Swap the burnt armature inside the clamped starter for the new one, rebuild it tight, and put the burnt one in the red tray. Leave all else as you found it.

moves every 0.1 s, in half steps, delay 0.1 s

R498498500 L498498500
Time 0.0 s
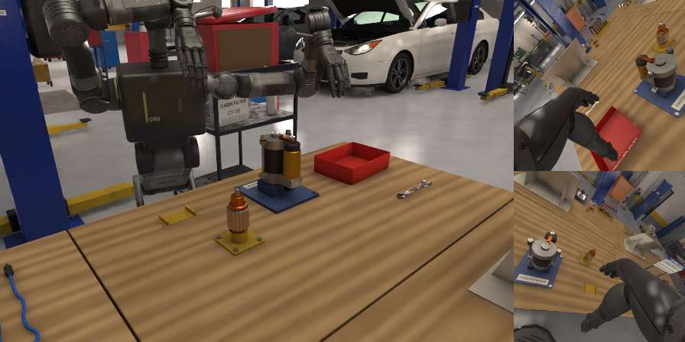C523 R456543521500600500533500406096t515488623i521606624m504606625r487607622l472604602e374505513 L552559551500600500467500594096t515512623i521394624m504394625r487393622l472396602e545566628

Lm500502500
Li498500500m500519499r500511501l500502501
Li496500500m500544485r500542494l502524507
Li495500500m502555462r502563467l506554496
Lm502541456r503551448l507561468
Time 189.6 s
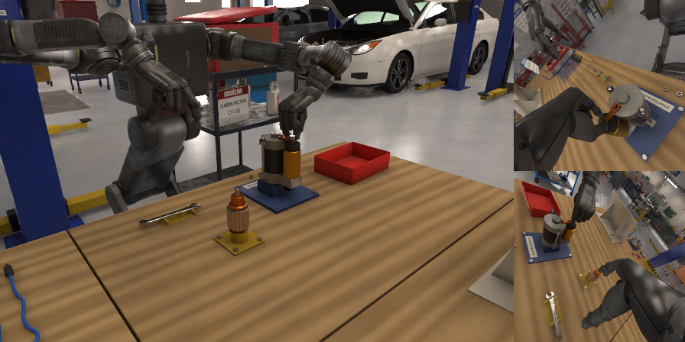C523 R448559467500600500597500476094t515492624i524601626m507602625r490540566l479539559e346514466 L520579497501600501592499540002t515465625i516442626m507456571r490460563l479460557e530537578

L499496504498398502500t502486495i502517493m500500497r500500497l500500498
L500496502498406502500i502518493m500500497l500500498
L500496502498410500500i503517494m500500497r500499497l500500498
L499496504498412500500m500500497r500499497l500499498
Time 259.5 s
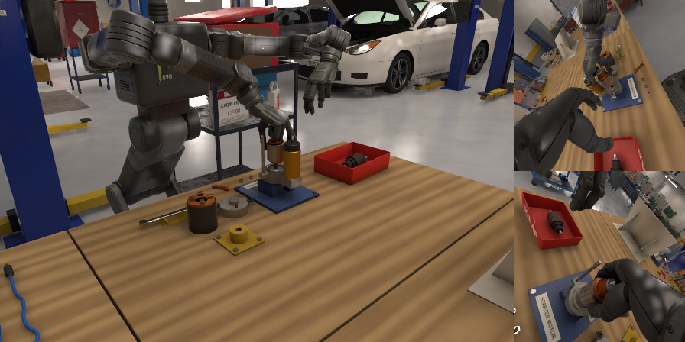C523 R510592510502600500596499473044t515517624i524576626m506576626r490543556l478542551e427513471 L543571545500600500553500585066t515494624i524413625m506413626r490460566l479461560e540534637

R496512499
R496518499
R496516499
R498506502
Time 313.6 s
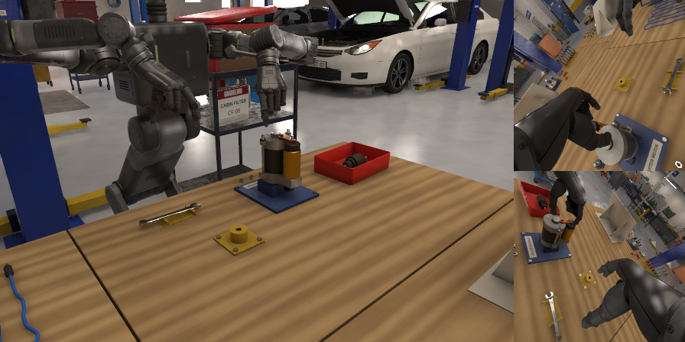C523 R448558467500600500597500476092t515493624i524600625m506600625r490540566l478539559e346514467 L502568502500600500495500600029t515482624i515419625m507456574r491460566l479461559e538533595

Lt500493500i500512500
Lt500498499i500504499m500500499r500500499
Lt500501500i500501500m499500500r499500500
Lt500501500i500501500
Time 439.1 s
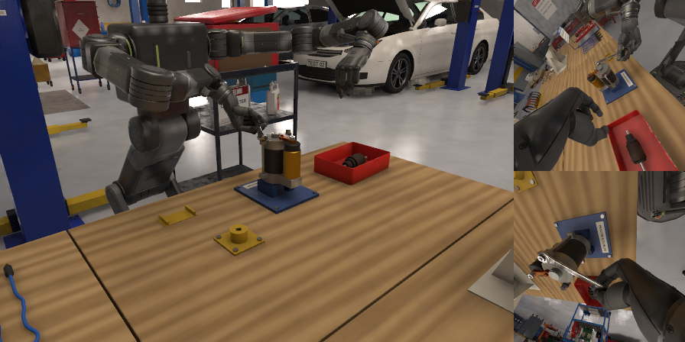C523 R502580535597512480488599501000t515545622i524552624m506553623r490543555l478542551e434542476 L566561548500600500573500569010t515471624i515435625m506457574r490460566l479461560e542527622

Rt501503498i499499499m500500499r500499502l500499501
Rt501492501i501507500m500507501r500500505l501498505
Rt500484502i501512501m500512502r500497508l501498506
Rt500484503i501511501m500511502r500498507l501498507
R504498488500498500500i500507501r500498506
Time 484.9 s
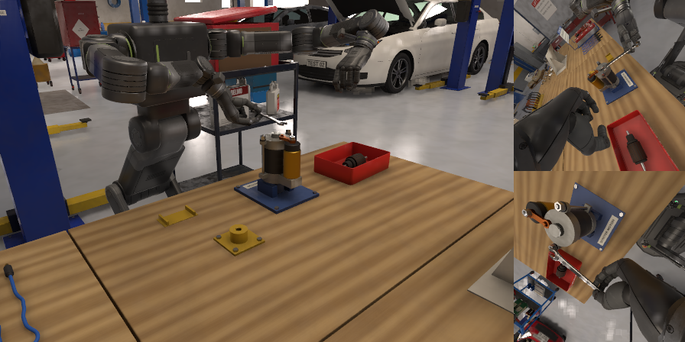C523 R498575546590517541492597477000t516544623i524560625m507557624r489543556l478542551e422535467 L566561547500600500573500568015t517474607i517432608m506457574r490460566l479461560e542527621

R498504498
R498512498
R498518498
R500516498500500498500
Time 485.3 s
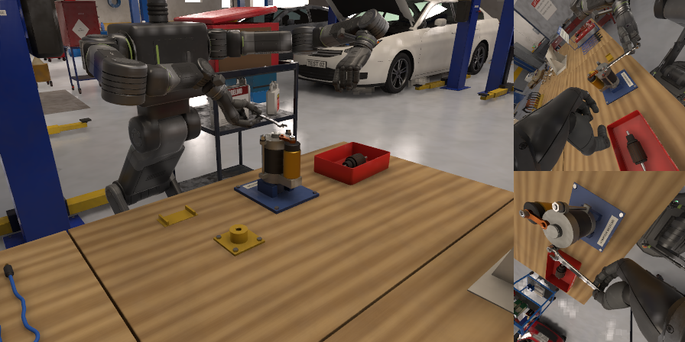C523 R498577546590517541492597478000t516544623i524560625m507557624r489543556l478542551e421536467 L566561547500600500573500568015t517474607i517432608m506457574r490460566l479461560e542527621

R503510496
R503504496t501512495
R503498496
R503498496
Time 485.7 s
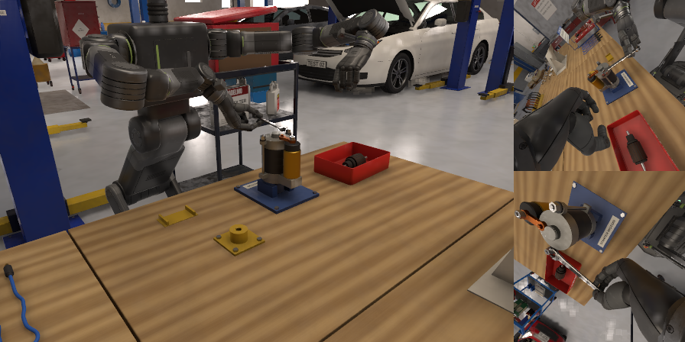C523 R499579545590517541492597478000t516544623i524560625m507557624r489543556l478542551e421538467 L566561547500600500573500568015t517474607i517432608m506457574r490460566l479461560e542527621

R501498494
R499498494
R501498494
hold
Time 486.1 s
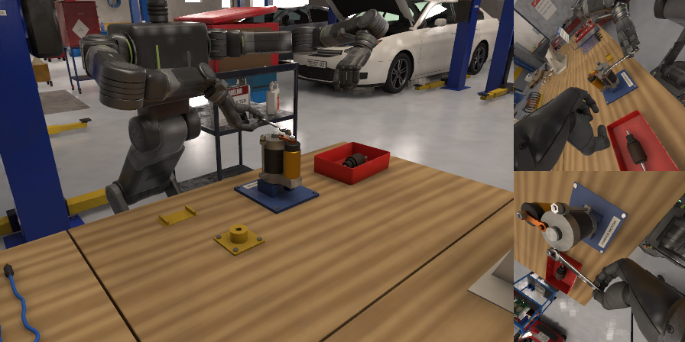C523 R499579544590517541492597478000t516544623i524560625m507557624r489543556l478542551e420538467 L566561547500600500573500568015t517474607i517432608m506457574r490460566l479461560e542527621

R500498498
hold
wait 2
R503498494496500501500
R507500493495502503500
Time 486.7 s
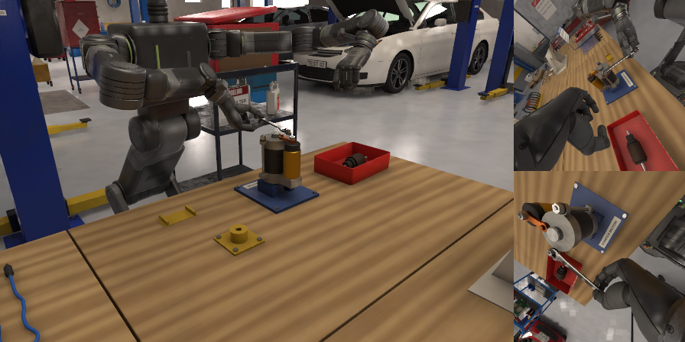C523 R500579544590517541492597478000t516544623i524560625m507556624r489543556l478542551e420538467 L566561547500600500573500568015t517474607i517432608m506457574r490460566l479461560e542527621

R512500500495508503500
R515498508498516502500e535502520
R511496508e527502519
R503498505500506498500e513500508
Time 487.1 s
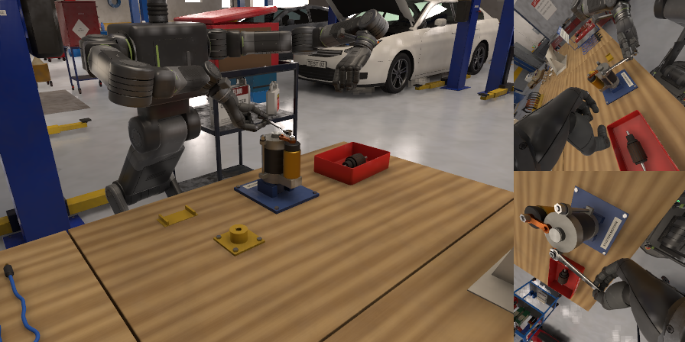C523 R503579544592520534488596476000t516544623i524560625m507556624r489543556l478542551e425537469 L566561547500600500573500568015t517474607i517432608m506457574r490460566l479461560e542527621

R498498500e504500503
hold
hold
hold
R502498502500504500500
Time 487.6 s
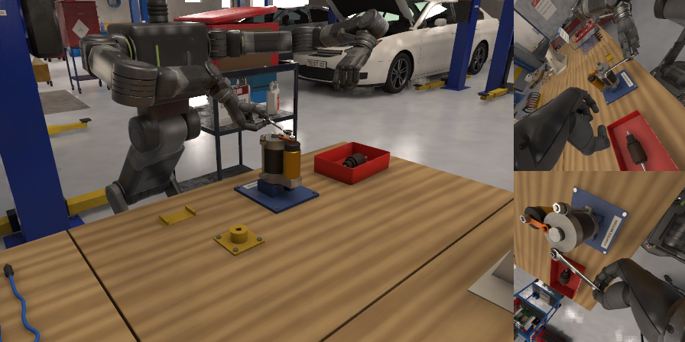C523 R503579544592519533489597476000t516544623i524560625m507556624r489543556l478542551e426538470 L566561547500600500573500568015t517474607i517432608m506457574r490460566l479461560e542527621

R503498505500506500500
hold
R500498502498502500500
hold
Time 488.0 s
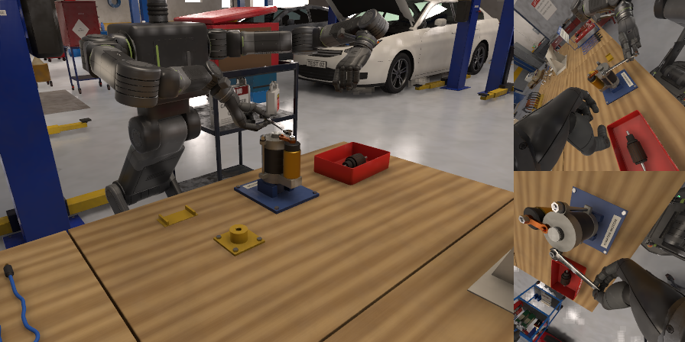C523 R504579545593519531488597477000t516544623i524560625m507556624r489543556l478542551e428538471 L566561547500600500573500568015t517474607i517432608m506457574r490460566l479461560e542527621

R500498500
hold
R502498502500502500500
R502498502500504500500
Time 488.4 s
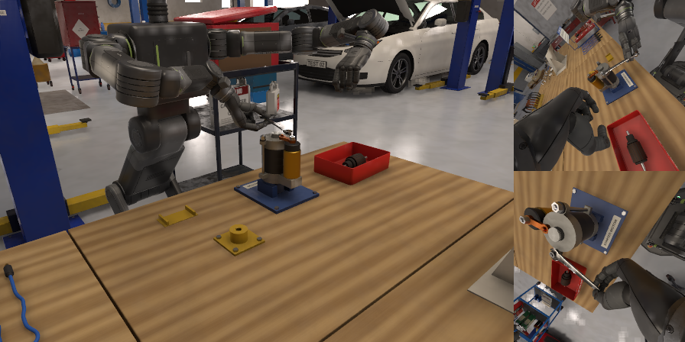C523 R504579545593519530488596476000t516544623i524560625m507556624r489543556l478542551e428538471 L566561547500600500573500568015t517474607i517432608m506457574r490460566l479461560e542527621

R502498502
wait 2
Rt499512495m499495498
hold
R502498502500502500500
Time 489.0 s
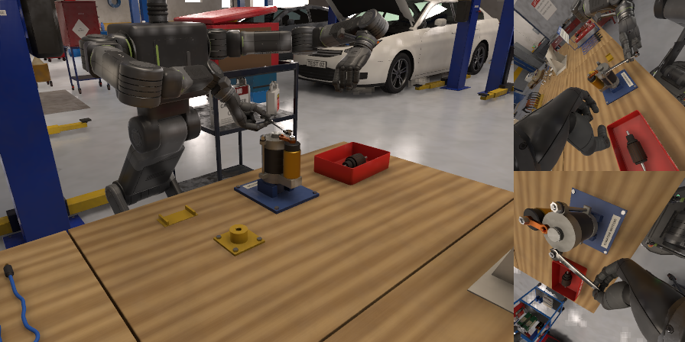C523 R504579545594519528487596477000t516544623i524560625m507556624r489543556l478542551e429538472 L566561547500600500573500568015t517474607i517432608m506457574r490460566l479461560e542527621

R505498505500506500500
hold
R502496502
hold
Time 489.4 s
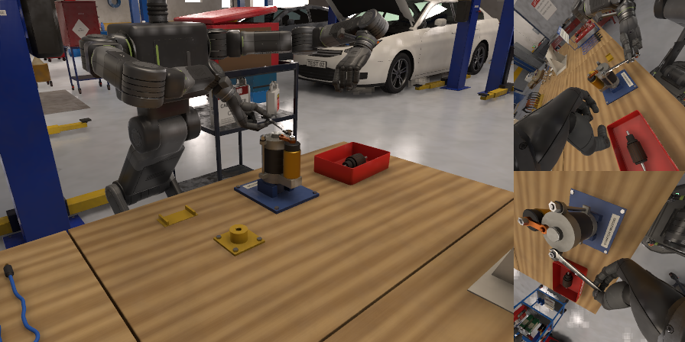C523 R505579545595520526486596477000t516544623i524560625m506557625r489543556l478542551e430539473 L566561547500600500573500568015t517474607i517432608m506457574r490460566l479461560e542527621

hold
R504498503500504498500
R507498505500508498500
hold
R504496503
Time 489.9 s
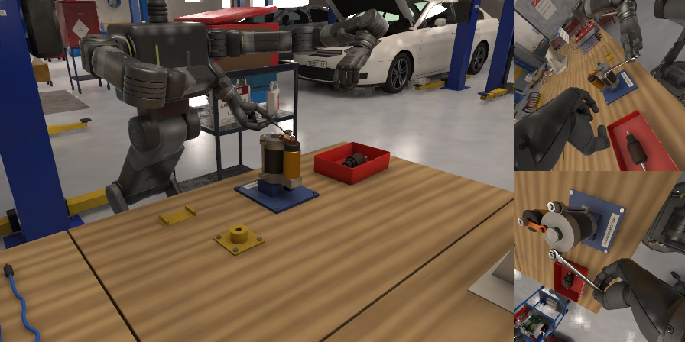C523 R506579546595519523486597478000t516544623i524560625m506557625r489543556l478542551e432540474 L566561547500600500573500568015t517474607i517432608m506457574r490460566l479461560e542527621

hold
hold
R505498505498506500500
R511498508498512500500
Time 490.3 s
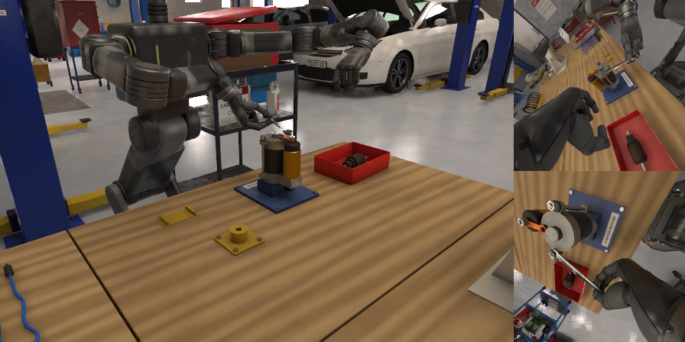C523 R506579546596519523486597478000t516544623i524560625m506557625r489543556l478542551e432540475 L566561547500600500573500568015t517474607i517432608m506457574r490460566l479461560e542527621

hold
hold
hold
hold
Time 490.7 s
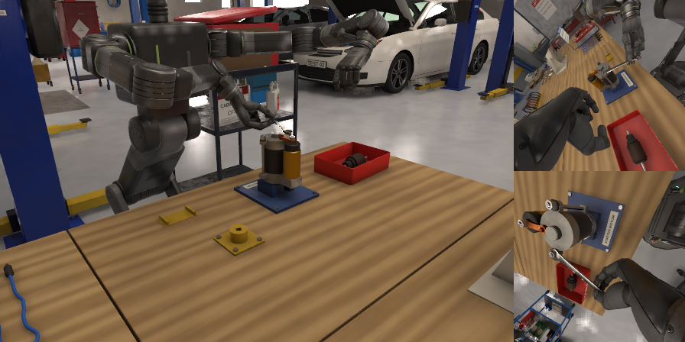C523 R508579547597519517485596478000t516544623i524560625m506557625r489543556l478542551e435540477 L566561548500600500573500568015t517474607i517432608m506457574r490460566l479461560e542527621

R508498503500508500500
R515498508500514500500
R513498506500512500500
hold
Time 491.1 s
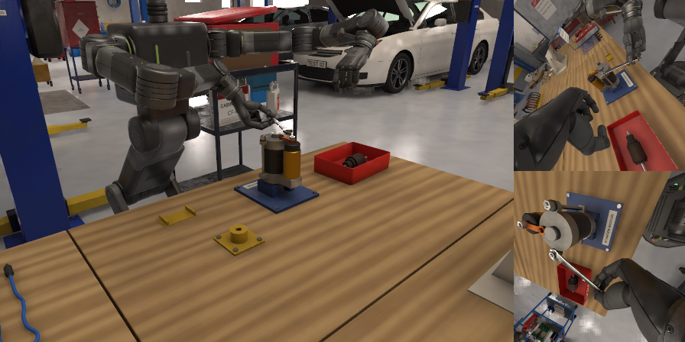C523 R509579547597519513484596479000t516544623i524560625m506557625r489543556l478542551e438541479 L566561547500600500573500568015t517474607i517432608m506457574r490460566l479461560e542527621

hold
hold
R508496503500508500500
R517498507500516500500
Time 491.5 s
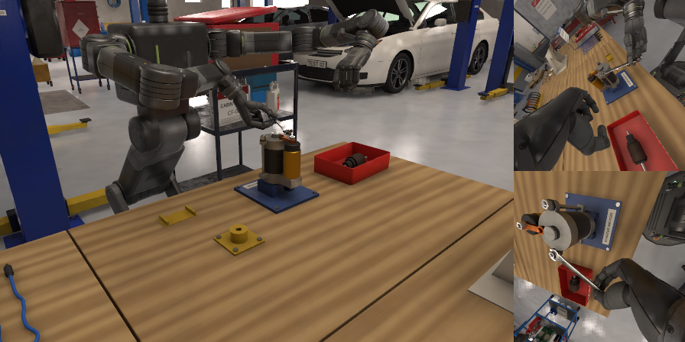C523 R510579547598519510483596480000t516544623i524560625m506557625r489543556l478542551e438541480 L566561547500600500573500568015t517474607i517432608m506457574r490460566l479461560e542527621

R515498506
hold
hold
hold
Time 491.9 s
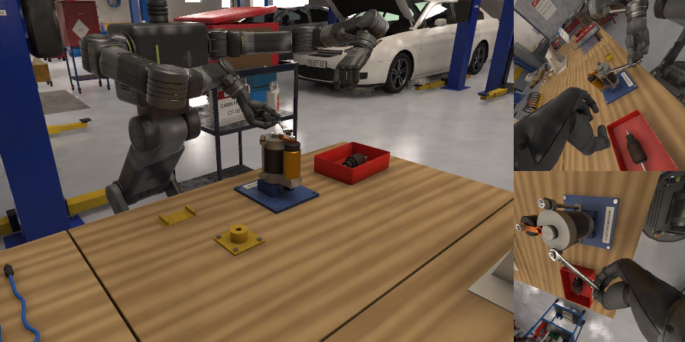C523 R512579548598520504481596481000t516544623i524560625m506557625r489543556l478542551e442542484 L566561548500600500573500568015t517474607i517432608m506457574r490460566l479461560e542527621

R502496500498502498500
R504498501498504500500
R504498501500504500500
hold
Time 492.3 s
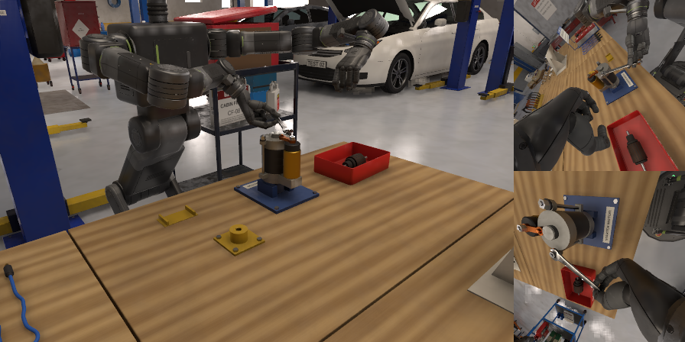C523 R512579548598519502481596481000t516544623i524560625m506557625r489543556l478542551e442542485 L566561547500600500573500568015t517474607i517432608m506457574r490460566l479461560e542527621

hold
hold
R492498497500492500500
R485498496500486500500
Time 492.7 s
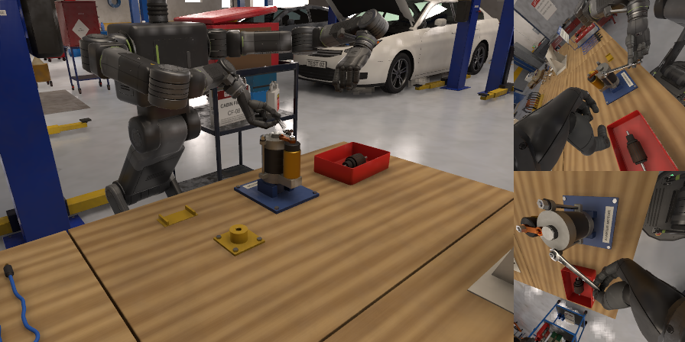C523 R512579548598519502481596481000t516544623i524560625m506557625r489543556l478542551e442542485 L566561547500600500573500568015t517474607i517432608m506457574r490460566l479461560e542527621

R484496501498488500500
R486494510e502492498
R487494516e511494510
R487492518e511496510
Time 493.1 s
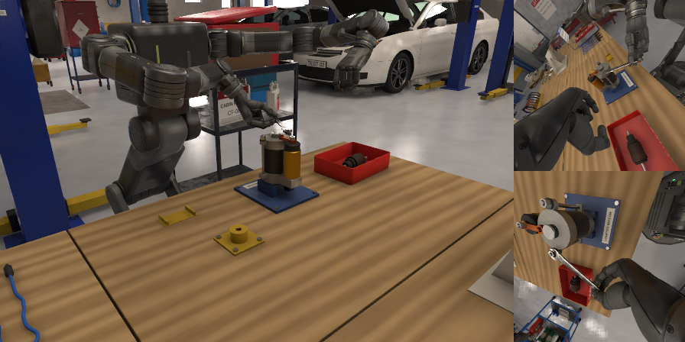C523 R510579549598519508483596480000t516544623i524560625m506557625r489543556l478542551e440541482 L566561547500600500573500568015t517474607i517432608m506457574r490460566l479461560e542527621

R490484515e509494507
R493476507e506488503
R496468501e504480499
R496466499
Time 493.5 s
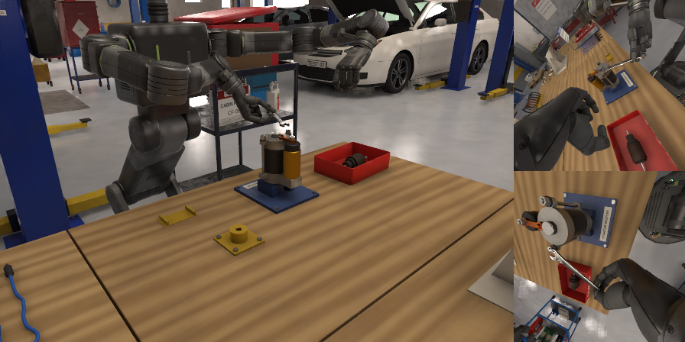C523 R509575551598519508483596480000t516544623i524560625m506557625r489543556l478542551e442540484 L566561548500600500573500568015t517474607i517432608m506457574r490460566l479461560e542527621

R498478500
R498490500
hold
hold
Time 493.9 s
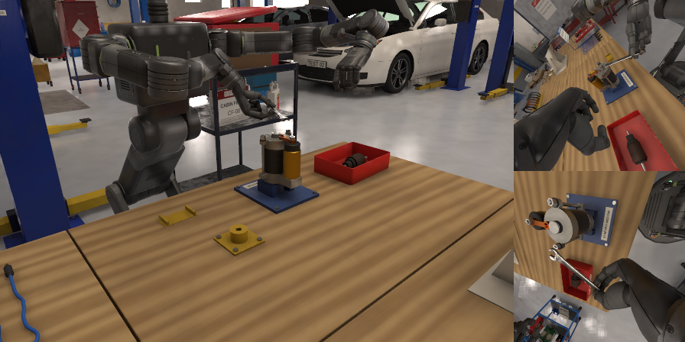C523 R509572551598520508482596480000t516544623i524560625m506557625r489543556l478542551e442537484 L566561547500600500573500568015t517474607i517432608m506457574r490460566l479461560e542527621

R511498496500498498500 L479498493500506500500
R526496492499496496500 L458498485500514500500
R532496489497496495500 L437498476500520500500
R532498489496496497500 L426498470500524500500
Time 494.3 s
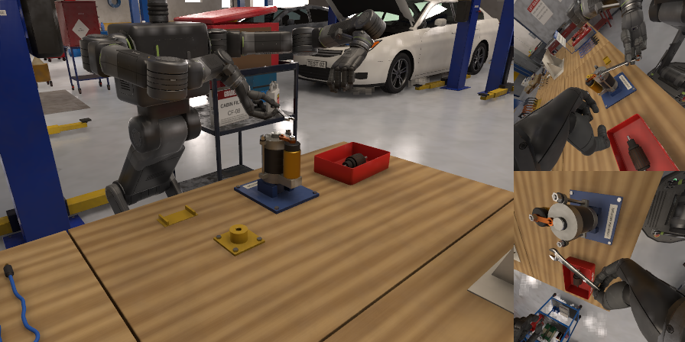C523 R513572550598518510484596479000t516544623i524560625m506557625r489543556l478542551e442537483 L561561545500600500577500563015t517474607i517432608m506457574r490460566l479461560e542527621

R532498491498494498500 L418498469500526500500e500500486
R532496491499494496500 L416498468500528500500e501494478
R532496489499496496500 L416496468500528500500
R530496491497496495500 L416498468500526500500
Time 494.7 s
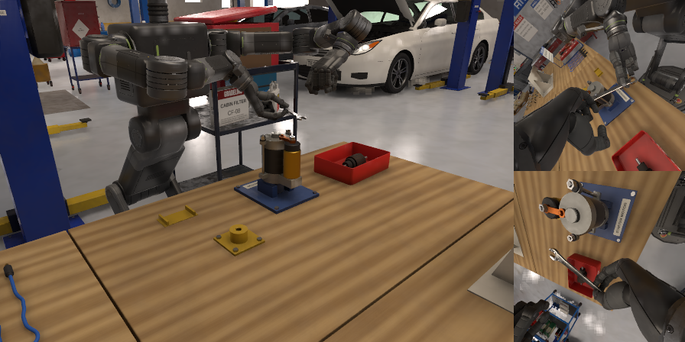C523 R520572548598516513487596477000t516544623i524560625m506557625r489543556l478542551e442537483 L544561539501600500588500547015t517474607i517432608m506457574r490460566l479461560e542527618

R517496495 L425502472500522500500
L439512476500520500500
R496498499500500500500 L460524486500514502500
L479534493
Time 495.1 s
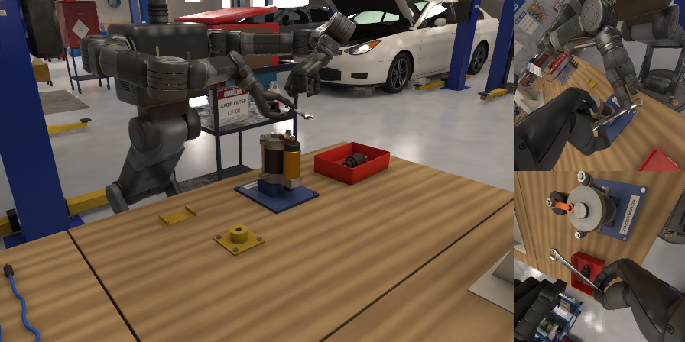C523 R524571547598515514489596475000t516544623i524560625m506557625r489543556l478542551e442537483 L530563534501600500595499532015t517474607i517432608m506457574r490460566l479461560e542529612

L492524499
L496508501500500500500
hold
hold
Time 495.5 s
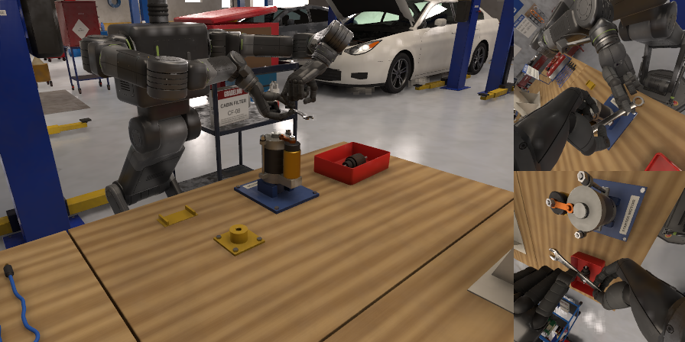C523 R524571547598515514489596476000t516544623i524560625m506557625r489543556l478542551e442537483 L529567533500600500595500531015t517474607i517432608m506457574r490460566l479461560e542531611

hold
hold
L498514498
L498530498
L496536497
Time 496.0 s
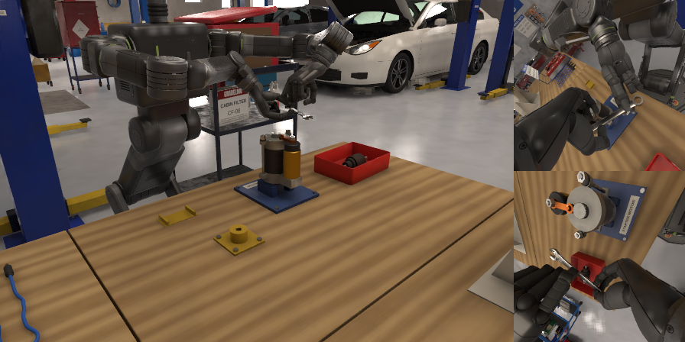C523 R523571547598515514489596476000t516544623i524560625m506557625r489543556l478542551e442537483 L529569533500600500595500531015t517474607i517432608m506457574r490460566l479461560e542532611

L496528499e499506504
L496516499
Lt500497500i500503500
Lt500495500i500505500
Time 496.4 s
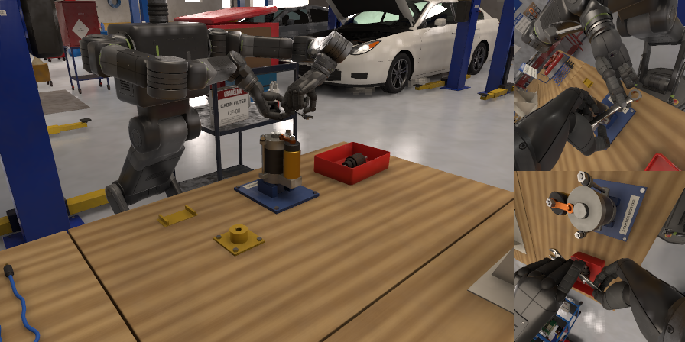C523 R524571547598515514489596476000t516544623i524560625m506557625r489543556l478542551e442537483 L529575533500600500595500531015t517474607i517432608m506457574r490460566l479461560e541534612

Li500505500
Li501506500
Li501506500
Lt500498499i501506499
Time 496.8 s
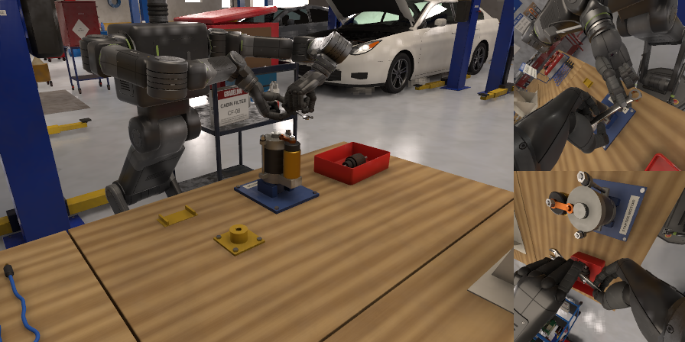C523 R524571547598515514489596476000t516544623i524560625m506557625r489543556l478542551e442537483 L529575533500600500595500531007t517469607i518439608m506457574r490460566l479461560e541534612

Lt500497499i500506499
Lt500496500i500500499
Lt500500499i500501499
Lt501498498i501504498m500500498r500500498l500500498
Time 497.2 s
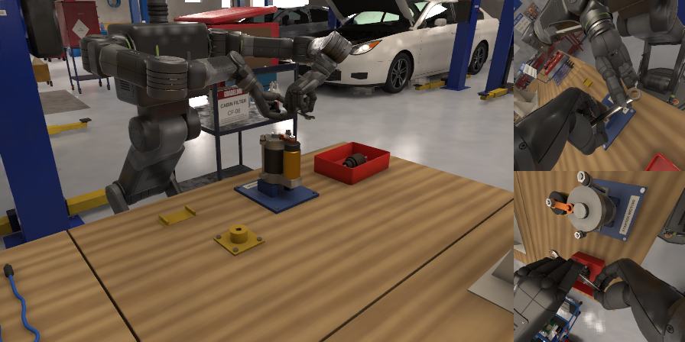C523 R524571547598515514489596476000t516544623i524560625m506557625r489543556l478542551e442537483 L529575533500600500595500531003t517467607i518441608m506457574r490460566l479461560e541534612

Li501505498m500500497r500500497
Li501505498m500500497l501500497
Lt500497499m500500497r500500497
Li501505498m500500497r500500497l501500497
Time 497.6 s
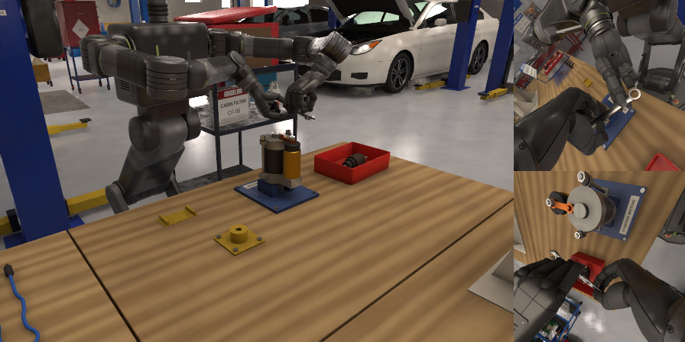C523 R524571547598515514489596476000t516544623i524560625m506557625r489543556l478542551e442537483 L529575533500600500595500531002t518466606i519443608m507457571r490460563l479461557e541534612

Lm500500497
Rt499509497i499493498m499496498 Lm500500497r500500497l500500498
Rt500503499i500498499m500499499
R498498500500498500500t500499500i500501500m500501500 Lm500500497r500499498l500499498
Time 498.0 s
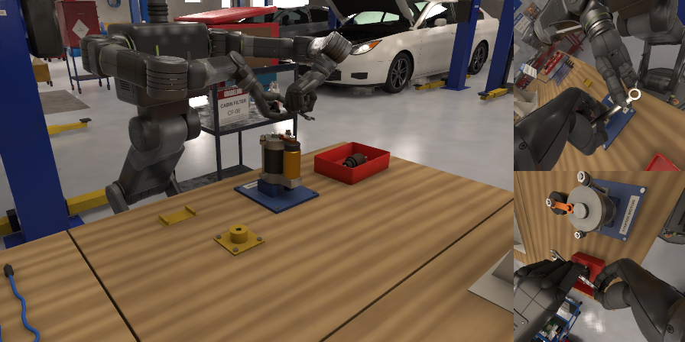C523 R524571547598515514489596476000t515543623i524560625m506557624r489543556l478542551e442537483 L529575533500600500595500531001t518466606i519443608m507456567r490460560l479461554e541534612

Ri500502500m500502500
Rt500499499i500502500m500502500
Rt500498500i500502500m500502500 Lm500499499r499499499l500499499
R492496501t500492500i500505500m500505500r500499501l500499501
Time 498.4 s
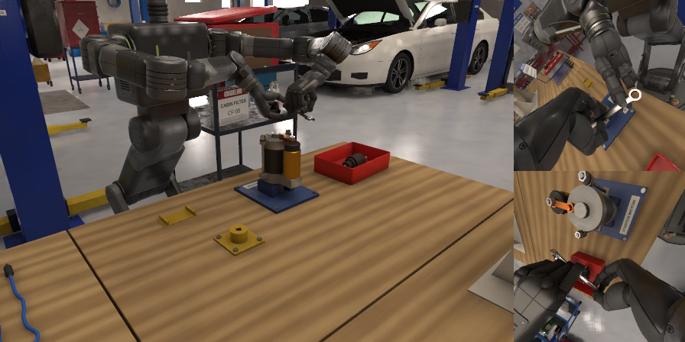C523 R524571547598515515489596476004t516542623i524563625m506559625r489543556l478542551e442537483 L529575533500600500595500531001t518466607i519444608m507456565r490459558l479460553e541534612

R474494498t500484501i500511500m500511500r500499502l500500503
R455490493t499485501r500500505l500499504
R445490487500498502500i500505501m500506501r500499504l501497504
R446488485499492504500i500499501r500499506l501498505e470484471
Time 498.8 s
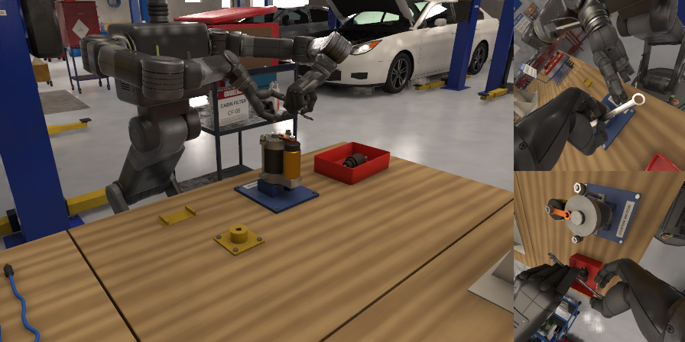C523 R518570546598515516489596476029t515527624i524573625m506569625r490542559l478541554e440536481 L529575533500600500595500531001t518466607i519444607m507456564r490458558l478459552e541534612

R449486478496480510500t500492500i500504500m500506500r500499505e456470459
R450484470495468517500t500488500i500510500m500511500r500499504l501500502e439458448
R448482459492458523500t500486500i500512500m500513500r500500502l501500502e424448443
R442478454488450526500i500507500 L500496500
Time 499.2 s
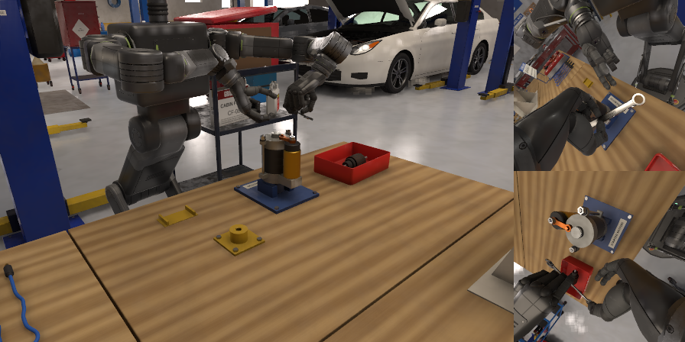C523 R507568542592525531484594471047t515517624i524579626m506578625r490540565l479539559e430531472 L529575533500600500595500531001t518466607i519444607m507456564r490458558l478459552e541534612

R439476452486444526500r500500501 L510496502500492500500
R441476452484444526500 L522496503500484500500
R442476454480444525500 L540494504500474498500
R442478456476442523500 L552494502500466498500
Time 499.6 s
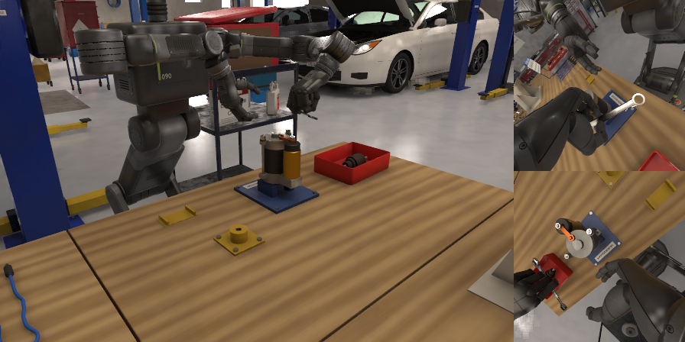C523 R494565532568545558481587454059t515510624i524584625m506584625r490540566l479539560e413520463 L532575533500600500592500538001t518466607i519444607m507456564r490458558l478459552e541533613

R442478454475442520500 L562492504498460500500i500503499
R442478456473444518500 L566492504500456500500
R442478456472444514500 L566492504500454500500
R442478458470442511500 L568490503500454498500
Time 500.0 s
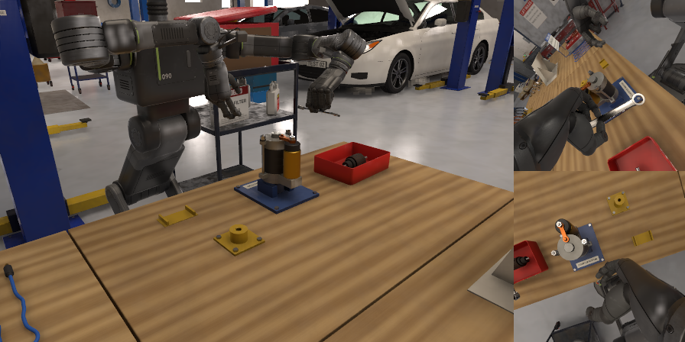C523 R480561524533564569493574434059t515510624i524584625m506584625r490540566l479539560e404514461 L546574533500600500577500564002t518466607i519444607m507456564r490458558l478459552e542533617

R440480458468442509500 L568492503500456498500
R440480460469444505500 L566492502500456500500
R439480462467444501500 L568492505498454500500
R441480464468446499500 L568490505498456498500e500488510
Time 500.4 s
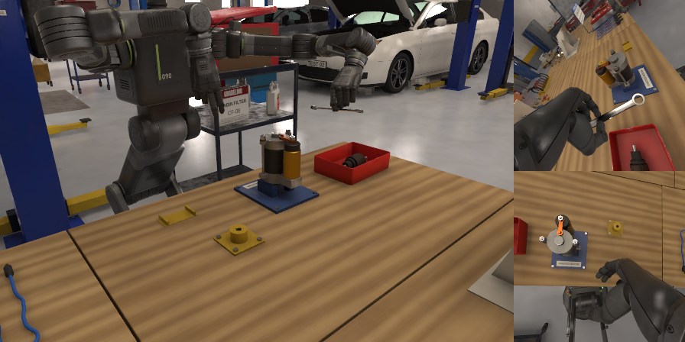C523 R467558515502580560520558421059t515510624i524584625m506584625r490540566l479539560e397510460 L561573534499600500552500586002t518466607i519444607m507456564r490458558l478459552e542532620

R443480467470448497500 L568490505500456498500e502484502
R446482469474454496500 L566490502500454498500
R457486475481464495500 L566492502500454498500
R467492481487472494500e456498499 L566492502500456498500
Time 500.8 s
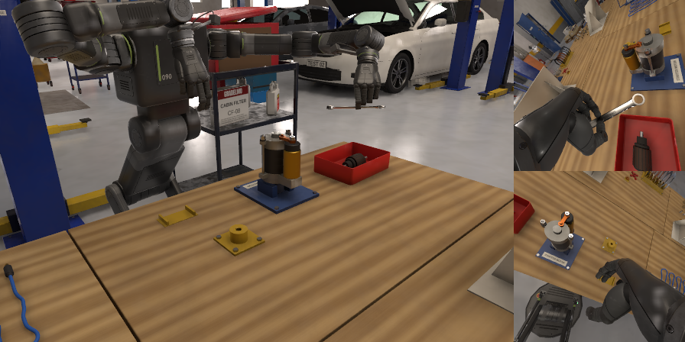C523 R455554507486591540549541423059t515510624i524584625m506584625r490540566l479539560e387508459 L576571534500600500521500598002t518466607i519444607m507456564r490458558l478459552e542530621

R476492486489478494500 L568492503500456500500
R481494491492484497500 L566492504500456500500
R488496496496492499500 L560492503500460498500t500496497i500502500
R494498499 L550492504500468498500
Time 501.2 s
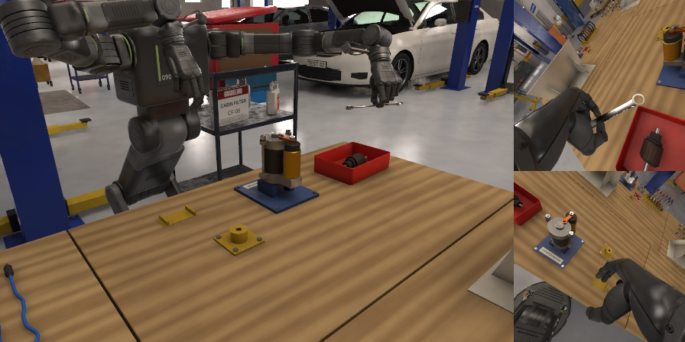C523 R450554504484594531561534429059t515510624i524584625m506584625r490540566l479539560e380507459 L590570535499600500489499599002t518466607i519444607m507456564r490458558l478459552e542529619

L536494502500476498500
L524494502500482498500
L510494502
L502496500
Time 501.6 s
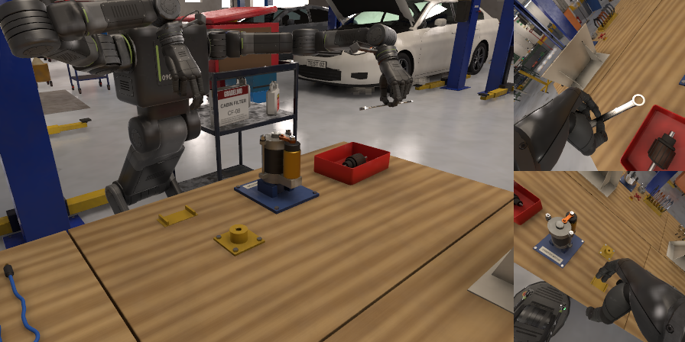C523 R450553504484594531561534429059t515510624i524584625m506584625r490540566l479539560e379508459 L598570535500600501473499596002t517466607i518444608m507456564r490458558l478459552e542528616

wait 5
L496496499
hold
hold
L496496501
hold
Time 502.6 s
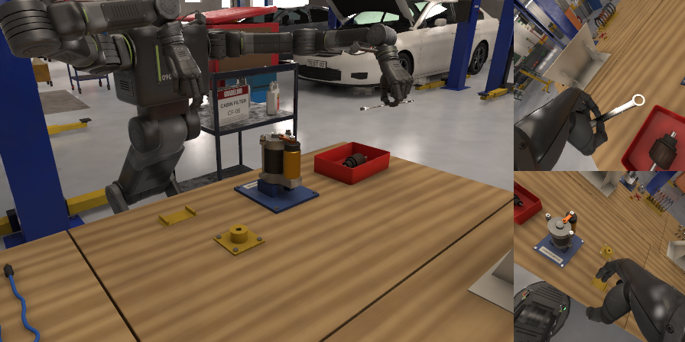C523 R450553504484594531561534429059t515510624i524584625m506584625r490540566l479539560e379507459 L598570535500600501473499596002t517466607i518444608m507456564r490458558l478459552e542528616

L498496502500498500500 B504500500
B514498500
B528496500
B540495500
